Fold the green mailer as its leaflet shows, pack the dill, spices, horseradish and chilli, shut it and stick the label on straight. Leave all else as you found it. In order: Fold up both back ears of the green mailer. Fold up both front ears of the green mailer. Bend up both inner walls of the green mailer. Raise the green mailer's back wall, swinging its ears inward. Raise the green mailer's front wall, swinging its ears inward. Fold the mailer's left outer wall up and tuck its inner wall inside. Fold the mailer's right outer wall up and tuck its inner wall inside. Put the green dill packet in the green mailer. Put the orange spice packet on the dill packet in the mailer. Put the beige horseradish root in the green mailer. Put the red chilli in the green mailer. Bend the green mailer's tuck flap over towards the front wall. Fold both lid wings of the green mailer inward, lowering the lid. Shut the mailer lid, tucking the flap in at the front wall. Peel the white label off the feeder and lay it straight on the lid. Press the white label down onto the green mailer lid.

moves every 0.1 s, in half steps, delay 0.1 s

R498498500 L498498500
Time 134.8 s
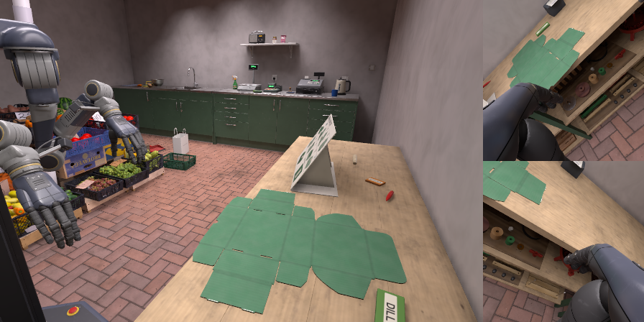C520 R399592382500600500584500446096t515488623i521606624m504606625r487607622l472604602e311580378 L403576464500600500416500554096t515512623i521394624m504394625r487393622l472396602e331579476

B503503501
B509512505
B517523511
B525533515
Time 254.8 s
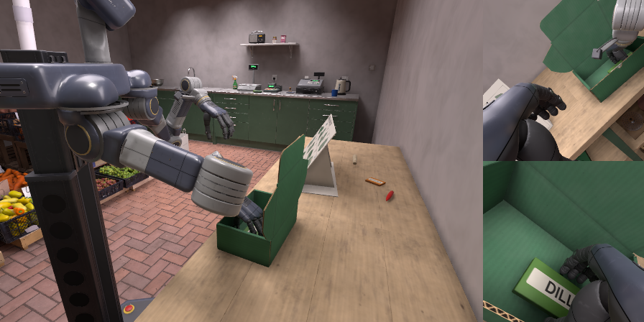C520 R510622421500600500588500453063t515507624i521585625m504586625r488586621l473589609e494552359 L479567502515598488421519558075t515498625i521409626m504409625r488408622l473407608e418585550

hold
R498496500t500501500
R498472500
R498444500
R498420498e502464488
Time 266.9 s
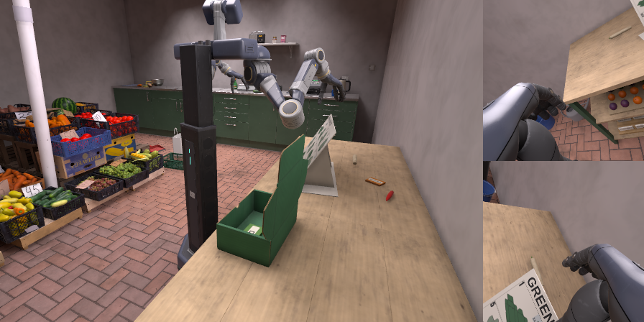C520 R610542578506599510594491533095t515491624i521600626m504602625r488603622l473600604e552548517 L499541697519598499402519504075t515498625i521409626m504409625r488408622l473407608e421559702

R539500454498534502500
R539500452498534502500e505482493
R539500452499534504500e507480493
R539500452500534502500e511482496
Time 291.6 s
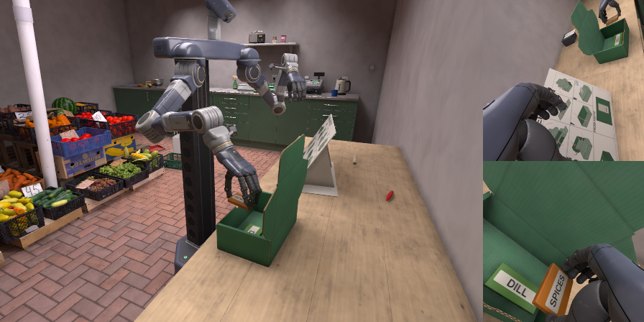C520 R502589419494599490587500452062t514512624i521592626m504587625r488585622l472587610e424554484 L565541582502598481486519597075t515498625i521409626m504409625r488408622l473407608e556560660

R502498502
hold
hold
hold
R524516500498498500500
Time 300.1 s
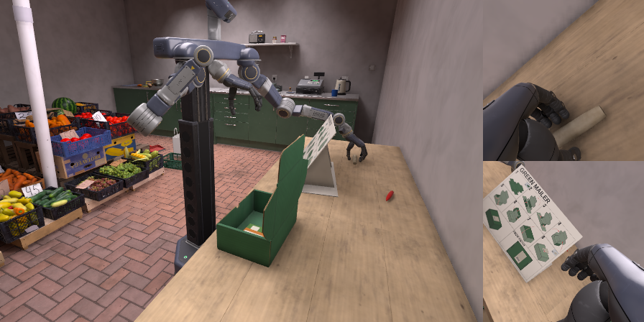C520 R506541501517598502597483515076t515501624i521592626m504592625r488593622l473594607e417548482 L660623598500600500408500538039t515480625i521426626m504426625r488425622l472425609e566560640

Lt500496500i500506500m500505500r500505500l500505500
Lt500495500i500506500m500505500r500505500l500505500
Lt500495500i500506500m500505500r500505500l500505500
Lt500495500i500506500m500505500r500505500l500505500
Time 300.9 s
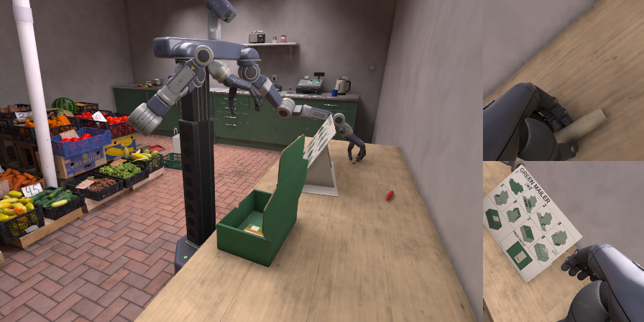C520 R506541501517598502597483515076t515501624i521592626m504592625r488593622l473594607e417548482 L660623598500600500408500538019t515472625i521439626m504438626r488437622l472438609e566560640

Lt500491498i500505498m500500499r500506500
Lt500486497i500507498m500501499r500501500
Lt500484496i500508498m500502499r500502499
Lm500502499
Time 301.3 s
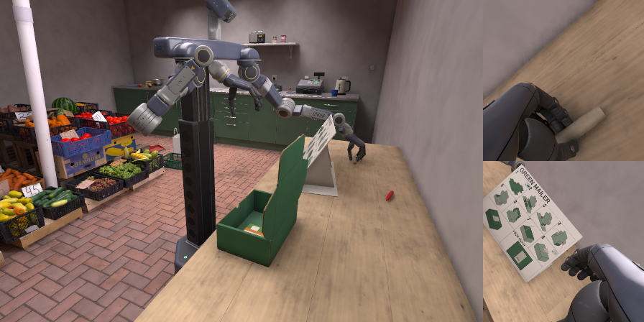C520 R506541501517598502597483515076t515501624i521592626m504592625r488593622l473594607e417548482 L660623598500600500408500538017t516471625i521440626m504439625r487441623l473443609e566560640

L498500500t500487496i499508497
hold
hold
hold
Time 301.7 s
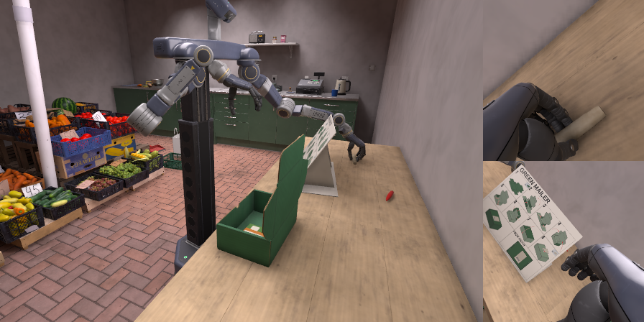C520 R506541501517598502597483515076t515501624i521592626m504592625r488593622l473594607e417548482 L660623598500600500408500538016t516471624i521440626m504440625r487441622l473444609e566560639

L498468502
L498436502
L500412502
L498406502t499488497e513476521
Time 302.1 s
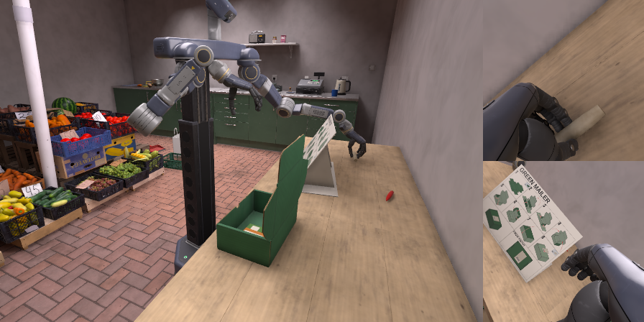C520 R506541501517599502597483515076t515501624i521592626m504592625r488593622l473594607e417548482 L660614598500600500408500538016t516471624i521440626m504440625r487441622l473444609e566559643

L494410511500504500500e512476524
L492418525500510500500e505480529
L487428551498518500500e495486540
L483436574496524497500e485490550
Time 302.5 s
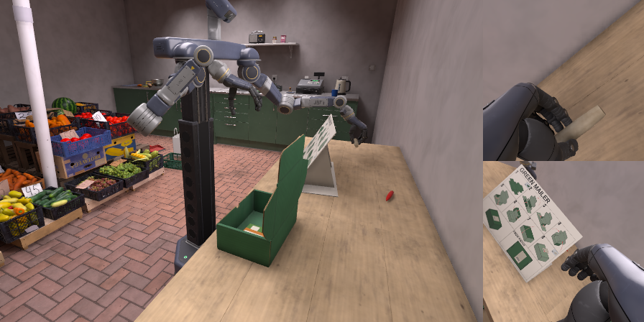C520 R506541501517598502597483515076t515501624i521592626m504592625r488593622l473594607e417548482 L659595601501600500410501543017t516471624i521440626m504440625r487441622l473444609e566555650

L478448592494530497500
L474454599494534497500
L473458597494534497500
L472460588494534497500
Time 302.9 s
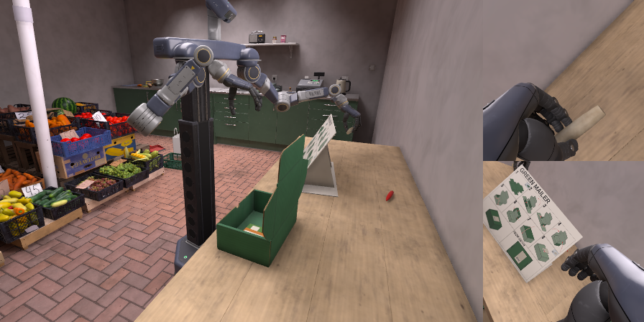C520 R506541501517598502597483515076t515501624i521592626m504592625r488593622l473594607e417548482 L655585619503600497420504560017t516471624i521440626m504440625r487441622l473444609e562554659

L465460569496532497500
L455460545496528497500
L441462514496522499500t498488497r501504498
L431462488498520500500e472510521
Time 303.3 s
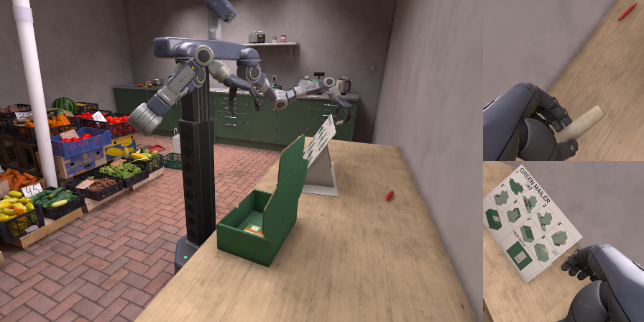C520 R506541501517599502597483515076t515501624i521592626m504592625r488593622l473594607e417548482 L646575634504600492438509578017t516471624i521440626m504440625r487441622l473444609e557552667

L423464464498518500500e469516515
L415464450498514500500r500502499e468524507
L414464444498514500500e471526501
L415464442498514500500e478522498
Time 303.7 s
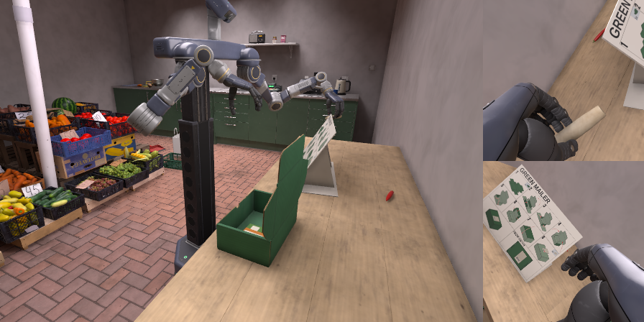C520 R506541501517599502597483515076t515501624i521592626m504592625r488593622l473594607e417548482 L629567626504599490449511585017t515471625i521440626m504440625r488441622l473444609e550557669

L415464442498514500500e482518497
L414464444498514500500e485516495
L415464442496514499500e489512494
L415464442496514499500e495508495
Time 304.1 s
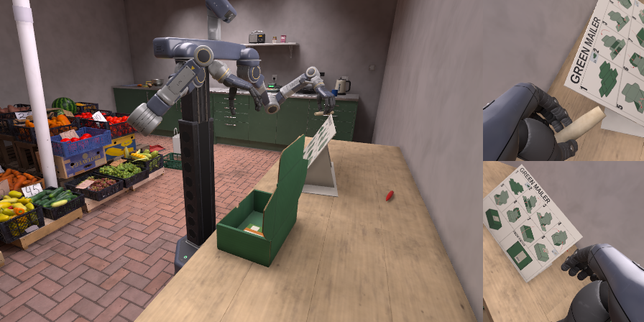C520 R506541501517599502597483515076t515501624i521592626m504592625r488593622l473594607e417548482 L613561615504599489458512590017t515471625i521440626m504440625r487441622l473444609e547560668

R498500502 L414464444498514500500
L414464444498516500500
L414462444496516499500
L414464444498514500500
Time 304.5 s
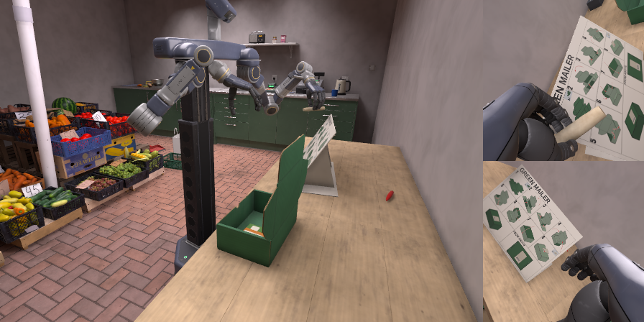C520 R506541501517598502597483515076t515501624i521592626m504592625r488593622l473594607e417548482 L594553602504599487468514594017t515471625i521440626m504440625r487441622l473444609e547562667

L414464446498514500500e525486494
L416464447496514499500e532478493
L416464445496514499500e541474487
L422466450498514500500e546470482
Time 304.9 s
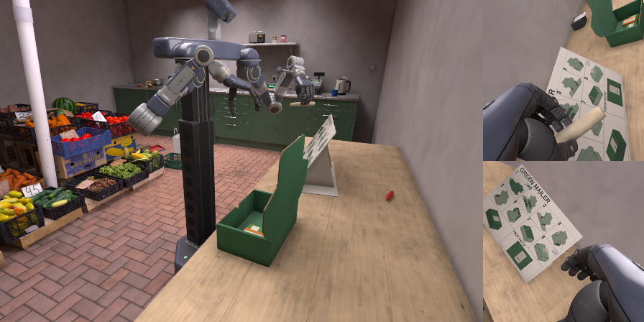C520 R506541501517598502597483515076t515501624i521592626m504592625r488593622l473594607e417548482 L576545589504599484478516596017t515471625i521440626m504440625r487441622l473444609e552559665

L450478471498510502500
L483492491
hold
hold
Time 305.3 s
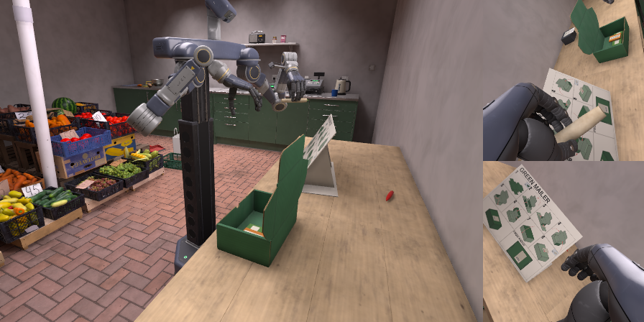C520 R506541501517598502597483515076t515501624i521592626m504592625r488593622l473594607e417548482 L565540581502599483485517597017t515471625i521440626m504440625r487441622l473444609e558555663

hold
hold
B501498496
B505491486
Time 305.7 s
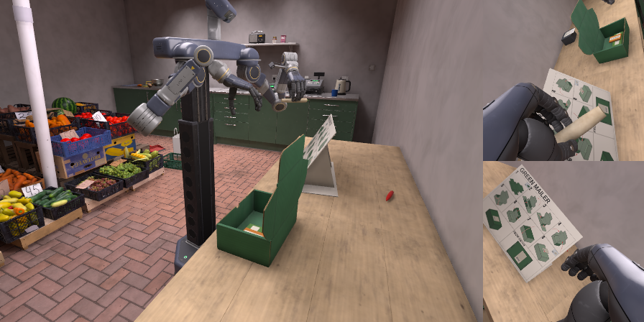C520 R506541501517598502597483515076t515501624i521592626m504592625r488593622l473594607e417548482 L565540581502598483485517597017t515471625i521440626m504440625r487441622l473444609e558555663

B510481471
B515471456
L492498486502500498500 B518463444
B520457436
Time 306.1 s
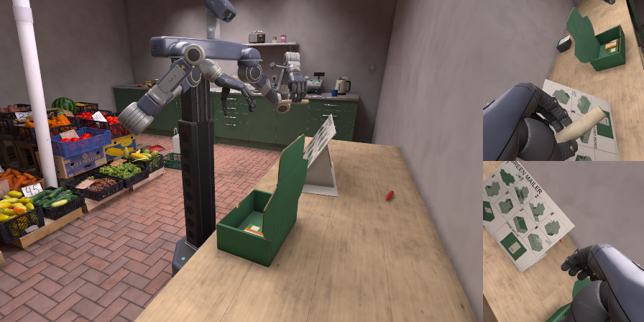C520 R497540491517599500598483507076t515501624i521592626m504592625r488593622l473594607e407548478 L563540566500598482493518598017t515471625i521440626m504440625r487441622l473444609e562555646

B521454431
B521454430
B520456433
B519460440
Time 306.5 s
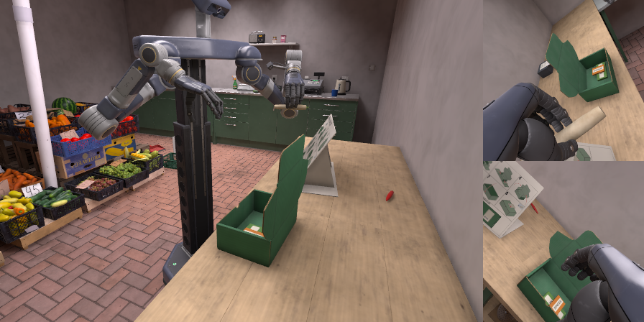C520 R465541460517598497597483484076t515501624i521592626m504592625r488593622l473594607e371548471 L546540518497599483516517597017t515471625i521440626m504440625r487441622l473444609e565555593

B516467450
B512476462
B507485476
hold
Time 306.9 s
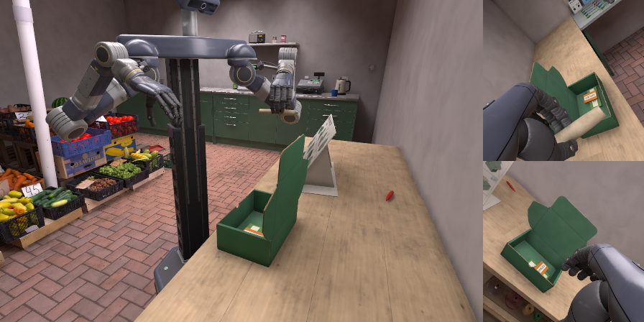C520 R442541447517598495594482470076t515501624i521592626m504592625r488593622l473594607e354548470 L531540493495599484530516594017t515471625i521440626m504440625r487441622l473444609e561555569

L506500509
hold
hold
hold
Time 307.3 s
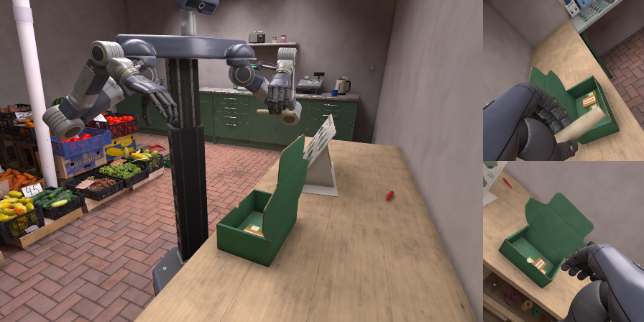C520 R442541448516598494594483470076t515501624i521592626m504592625r488593622l473594607e354548470 L531540493495598484530517594017t515471625i521440626m504440625r487441622l473444609e561555569

hold
hold
hold
hold
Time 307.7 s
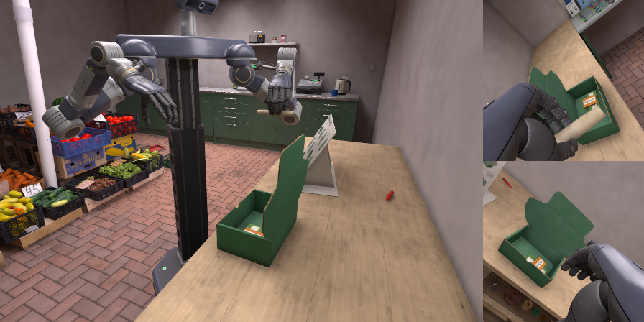C520 R442541447516598494594483470076t515501624i521592626m504592625r488593622l473594607e354548470 L531540492495599484530517594017t515471625i521440626m504440625r487441622l473444609e561555568

Li500507498m500501500r501503498
L499504496500496500500
L492520476500484500500
L487538457498470500500r500502499
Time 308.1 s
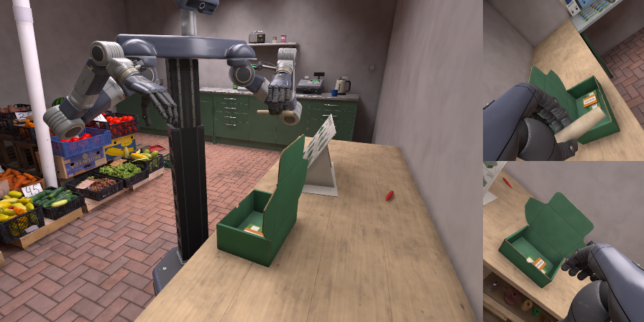C520 R442541447516598494594483470076t515501624i521592626m504592625r488593622l473594607e354548470 L531541491495599484527517595017t515471625i521440626m504439625r488441621l473444609e561556567

L487544449498464500500
L487544449498464498500
L487544449498464498500
L485542449496464499500
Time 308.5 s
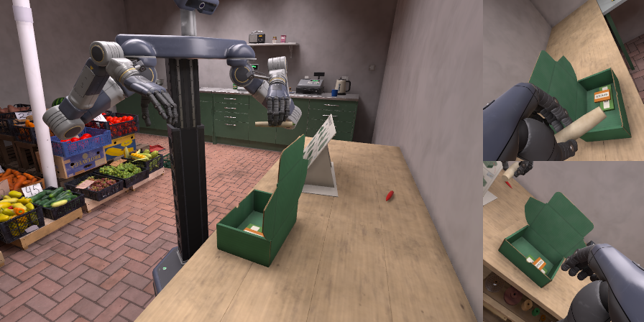C520 R442541447516598494594483470076t515501624i521592626m504592625r488593622l473594607e354548470 L529550481499599483505517598017t515471624i521440626m504439625r488440621l473444609e559560563

L485542449496462499500
L487544449496462497500
L487544449498464498500e485512447
L487544449498464500500e483508444
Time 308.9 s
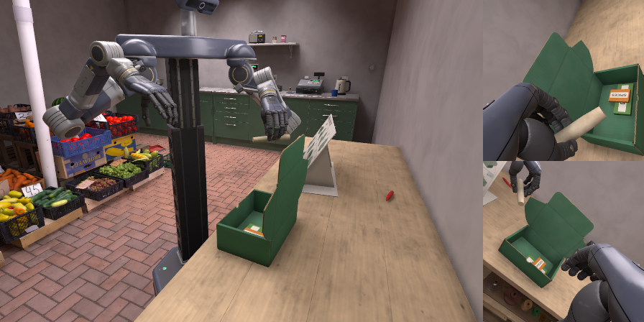C520 R442541447516598494594483470076t515501624i521592626m504592625r488593622l473594607e354548470 L526561468506598482475519595017t515471624i521440626m504439625r488440621l473444609e554564549

L487544447498464500500
L487544447498464500500
L487544449496464497500
L489544449496464497500
